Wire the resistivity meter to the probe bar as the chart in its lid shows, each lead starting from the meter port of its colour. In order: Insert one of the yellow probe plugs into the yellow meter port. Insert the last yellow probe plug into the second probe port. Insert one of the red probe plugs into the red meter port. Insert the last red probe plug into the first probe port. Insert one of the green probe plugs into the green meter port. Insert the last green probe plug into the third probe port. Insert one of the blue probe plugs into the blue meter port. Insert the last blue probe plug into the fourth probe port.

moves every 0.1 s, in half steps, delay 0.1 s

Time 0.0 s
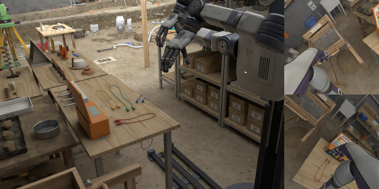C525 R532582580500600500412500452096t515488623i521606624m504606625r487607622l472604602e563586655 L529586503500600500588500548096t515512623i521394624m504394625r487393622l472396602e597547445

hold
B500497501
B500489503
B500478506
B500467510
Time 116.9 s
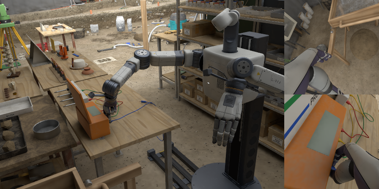C525 R441685572501597474469525592007t510536623i524556625m507559625r490543556l478542551e492618629 L562629448501599516548485586096t515512623i521394624m504394625r487393622l472396602e649612455

R486500489
R487500490499502501500
R488500489499500501500
R496500496499490501500
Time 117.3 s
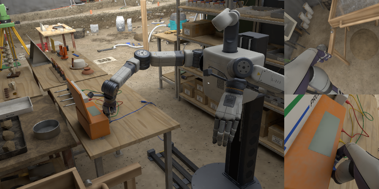C525 R441685572501597474471525592006t509536623i523556626m505560625r490543556l478542551e492618629 L562629448501599516548485586096t515512623i521394624m504394625r487393622l472396602e649612455

R503500503500480500500
R503502503500484500500
hold
R503500500500498500500
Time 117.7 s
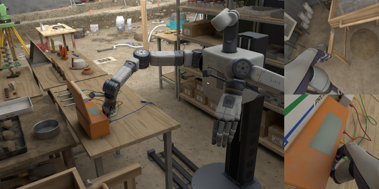C525 R441685573503597474462525589007t511536623i523557626m505559625r490543556l478542551e492617632 L561630447501599516548485586096t515512623i521394624m504394625r487393622l472396602e649612455

hold
Rt505526489
hold
hold
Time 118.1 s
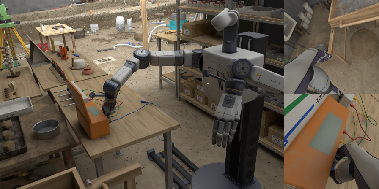C525 R441685573503597474462525589007t511535623i523557626m506559625r490543556l478542551e492617632 L561630447501599516548485586096t515512623i521394624m504394625r487393622l472396602e649612455

hold
Rt503518493i498490496m500492496
Rt501504499i500498499m500498499
Rt500498500i500502500m500501500
Rt500497500i500504500m500503500
Rt500494500i500508500m500506500r500499501l500500501
Rt502492501i500510500m500509500r500498503l501498504
Rt503495501i500506500m500505500r501497504l500499503
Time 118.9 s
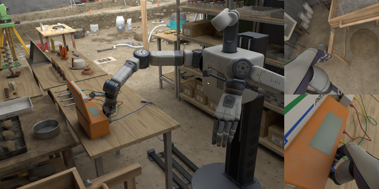C525 R442685573503597475462525589018t511530623i524563626m506564625r490542557l478542551e492617632 L561630447501599516548485586096t515512623i521394624m504394625r487393622l472396602e649612455

Rr500499506l501498505
Rm501501500l500500503
R500494503t501500500m501501501r500499503l500500503
R504486504r500500502l500500502
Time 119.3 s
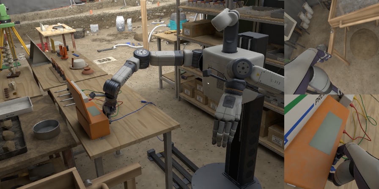C525 R442685573503597475462525589025t514527624i524567626m506566625r490541563l478540557e492617632 L561630447501599516548485586096t515512623i521394624m504394625r487393622l472396602e649612455

R510476507i500499500r500500502e500482511
R520468511r500500502l501500501e502474521
R535458519l501500501e504468537
R549454527
